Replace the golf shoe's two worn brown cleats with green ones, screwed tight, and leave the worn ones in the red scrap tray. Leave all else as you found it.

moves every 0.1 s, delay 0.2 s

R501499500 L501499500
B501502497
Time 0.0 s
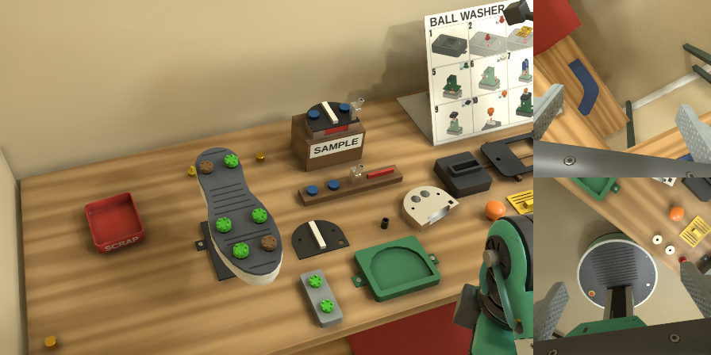C546 R602635410500600499539501592110e663623466 L561656326500600500462500408110e578642245

B502507491
B504513482
B507520472
B509526463
R500500499 B511532455
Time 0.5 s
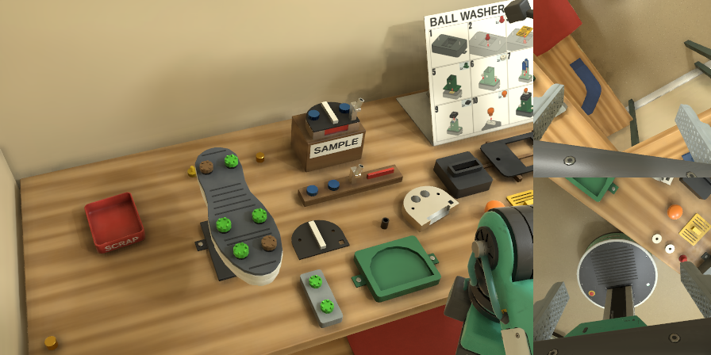C546 R602635411500600499542501591110e664623465 L558656328500600500458500409110e574642246

B514537447
B516542440
B518546434
B519549429
B520552424
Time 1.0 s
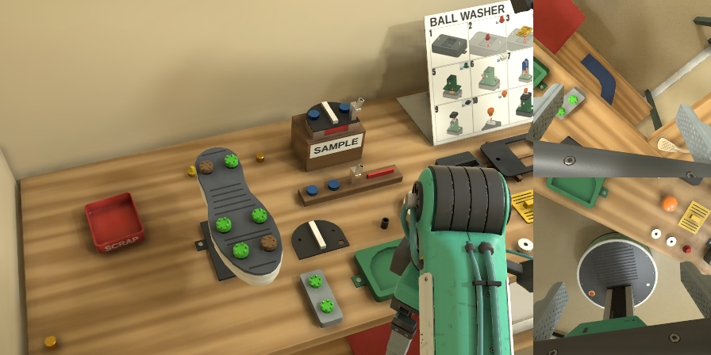C546 R604635414500600499559501581110e675623456 L544656342500600500441500419110e546642257

B521554421
B522556420
B523556419
B523556419
B522555421
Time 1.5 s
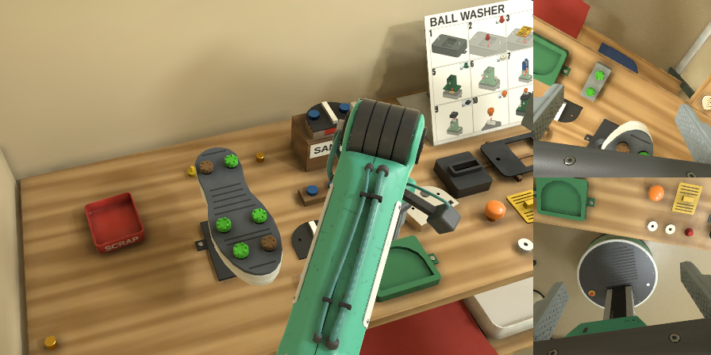C546 R608635419500600499580501560110e688623439 L530656367500600500420500440110e507642284

B521553423
B520550427
B518547432
B516544437
B515539443
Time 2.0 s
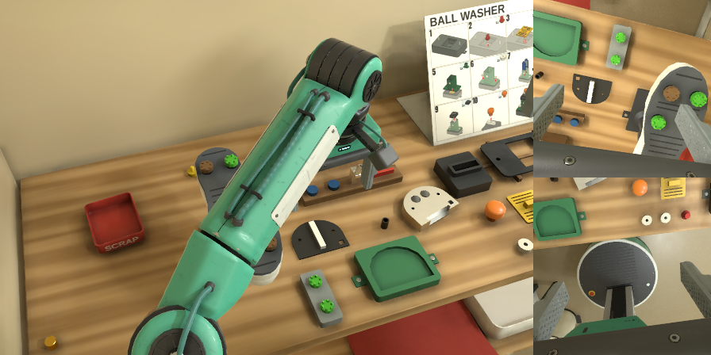C546 R612635422499600500594501535110e695623418 L523656395500600500406500465110e477642323

B513534451
B510529460
B508523468
B506516477
B503509486
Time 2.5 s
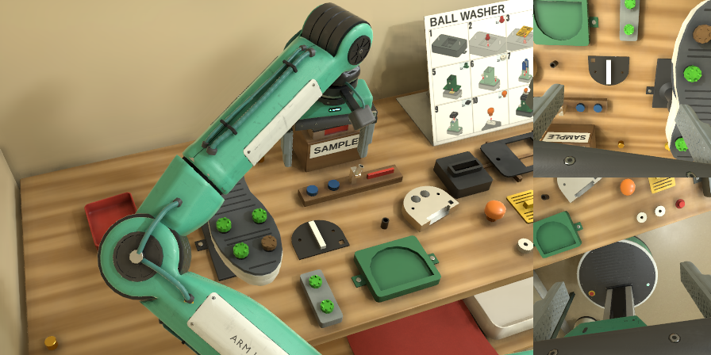C546 R616635424499600500599501516110e696623403 L523656413500600500401500483110e464642353

hold
hold
hold
hold
L496501494500504500460
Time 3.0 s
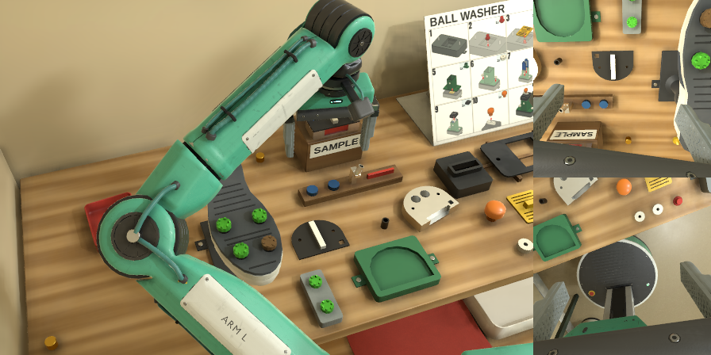C546 R617635423499600500599501513110e696623399 L524656416500600500401500487110e462642361

L491503488500509500460e491499486
L485505482500514500460e486496475
L480507476500517500500e483497468
L475510470500518500500e480500461
L471512466500519500460e479503456
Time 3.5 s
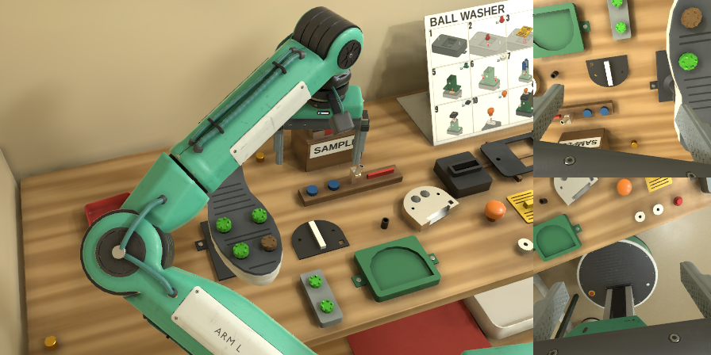C546 R617635423499600500599501513110e696623399 L519658411500600500400500503108e458641355

L471514466500519500460e479513460
L474515469500519500500e481521468
L480516476500519500500
L487516483500518501500
L493513490500515501500
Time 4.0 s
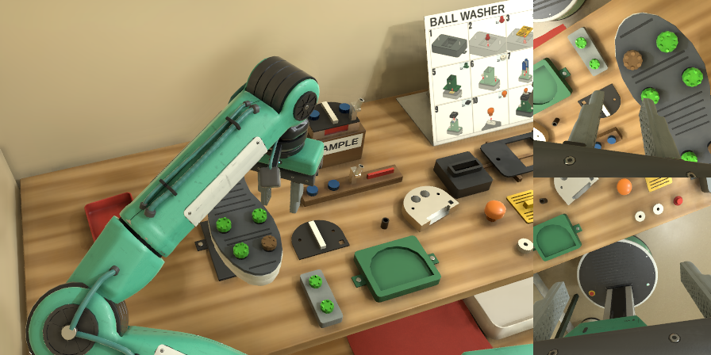C546 R617635423499600500599501513110e696623399 L504666394500600500407500538036e447647333

L498509495500511500500
L500505498
L501501499
hold
hold
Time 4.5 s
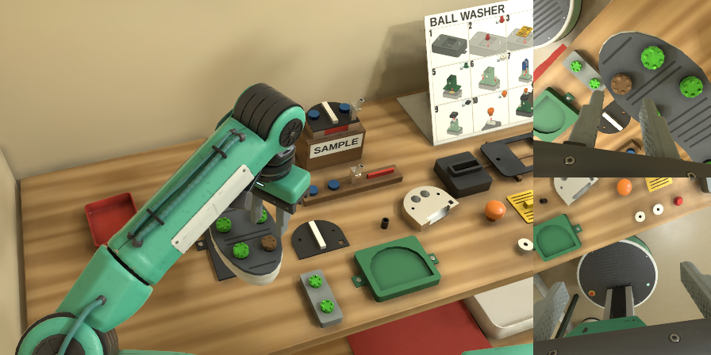C546 R617635424499600500599501513110e696623399 L501672390500600501417500556036e443653327

hold
hold
L502498499
hold
L502498499
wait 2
L501504499
L501511498500498500500
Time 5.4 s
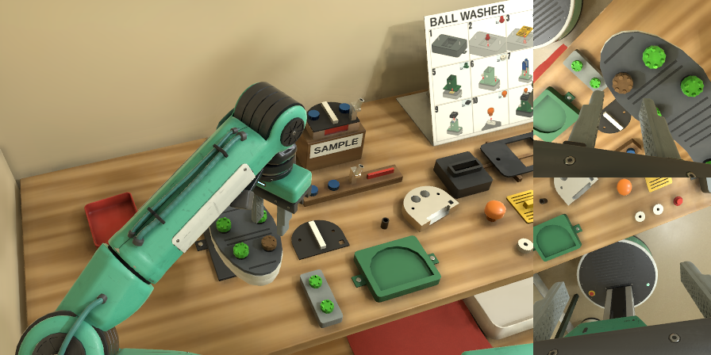C546 R617635423499600500599501513110e696623399 L501671390500600500417500555036e444653327

L500517498500496500500
L500520498500494500500
L500519498500494500500
L501515498500494500500
L501509499500495501500
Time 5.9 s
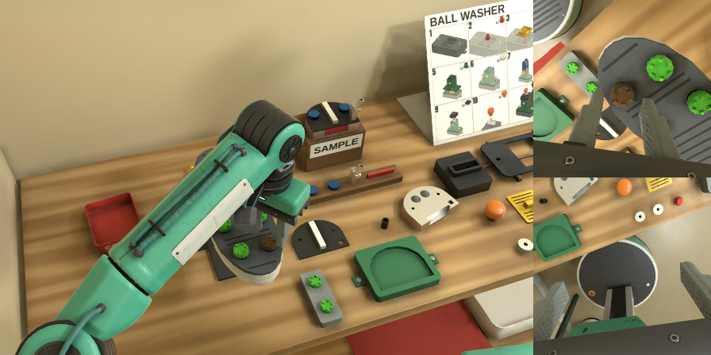C546 R617635423499600500599501513110e696623399 L501679390500600500413500550036e443656326

L501505499500497501500
L502502499500498500500
hold
hold
L501499499500500500464
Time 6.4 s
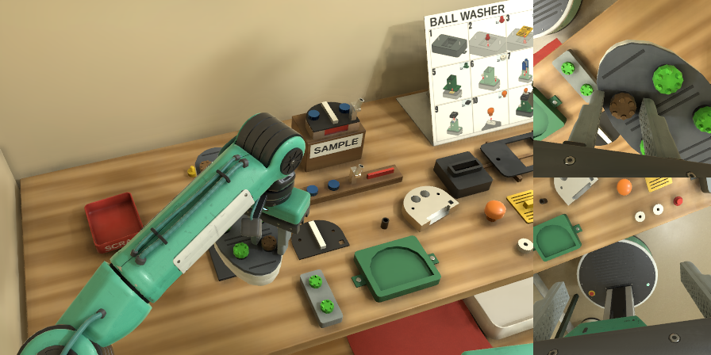C546 R617635424499600500599501513110e696623399 L501684390500600500410500544036e442658325

hold
hold
hold
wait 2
L501499499500490500500
L501499499500477500500e501495499
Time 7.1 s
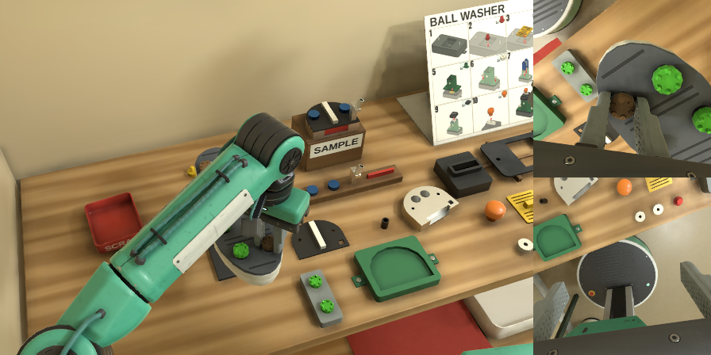C546 R617635424499600500599501513110e696623399 L501684390500600500410500543023e442658325

L501499499500462500500
L501499499500452500500
L502499499500448500500
L502499499500448500500e501495499
L502499499500448500500
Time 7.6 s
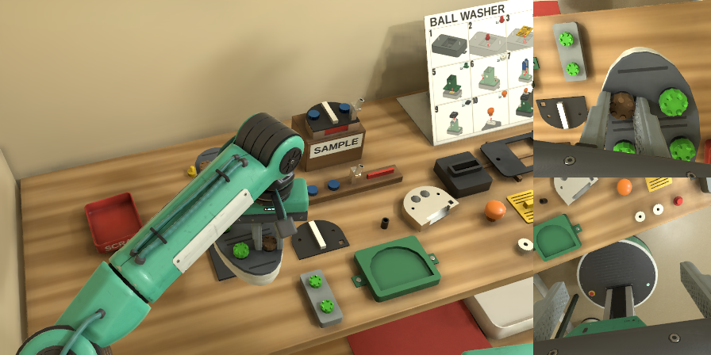C546 R617635423499600500599501513110e696623399 L501684390500600500401500484023e442657324

L502498499500448500500
L502498499500448500500
L502498499500447500500e501494498
L502498499500447500500
L502498499500448500500
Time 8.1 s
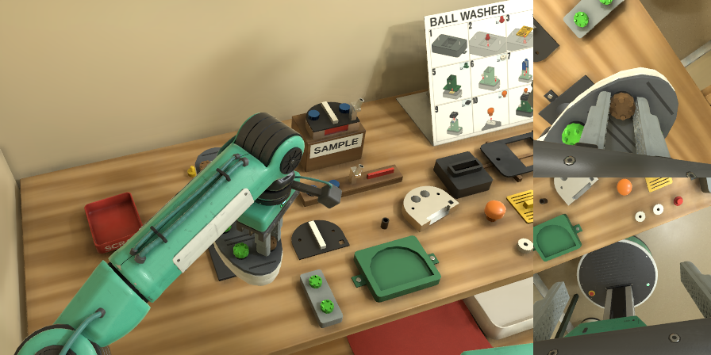C546 R617635424499600500599501513110e696623399 L501684390500600500459500409023e442656324

L502498499500448499500
L502498499500451499500e501495498
L502498499500470500500
L502498500500490500500
hold
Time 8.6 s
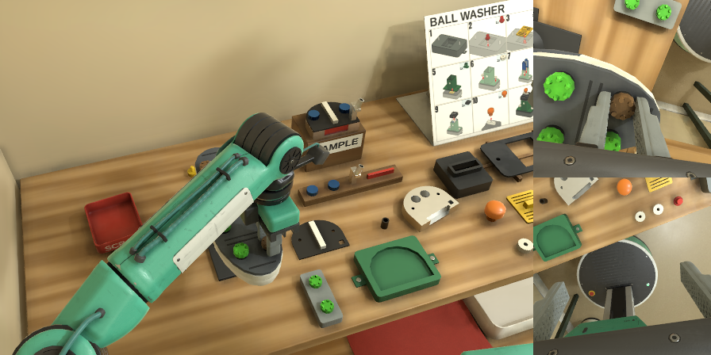C546 R617635423499600500599501513110e696623399 L501684390500600500548500412023e443654322

hold
L501499499500500500500
hold
hold
hold
L502499500500501500515
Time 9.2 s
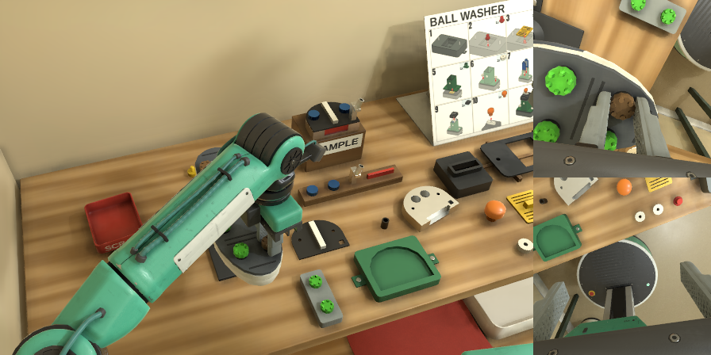C546 R617635424499600500599501513110e696623399 L501684390500600500552500414023e443653322

L502499500500506500509
L502498500500525500500
L501498499500544500500
L501499499500552500500e499502501
L501500499500554500500
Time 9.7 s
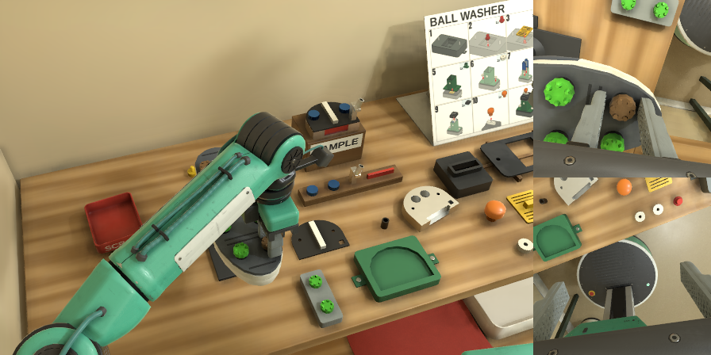C546 R617635424499600500599501513110e696623399 L501683390500600500528500404032e443653322

L501499499500554500500
L501499499500554500500
L501499499500554500500e500501502
L501499499500554500500
L501498499500554500500
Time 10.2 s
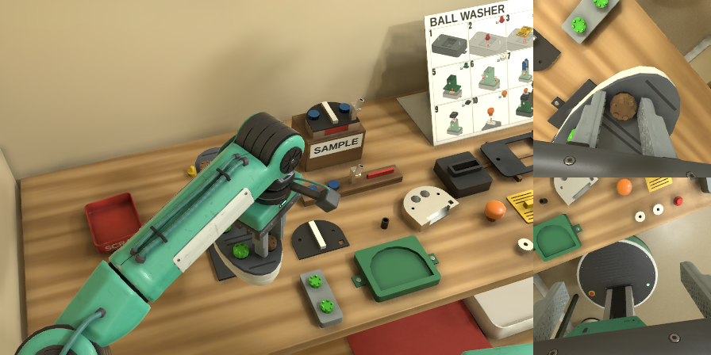C546 R617635424499600500599501513110e696623399 L501684390500600500433500426032e442656324

L501499499500554500500
L501499499500554500500e500501502
L501499499500554501500
L501499499501555501500
L501499499500555500500
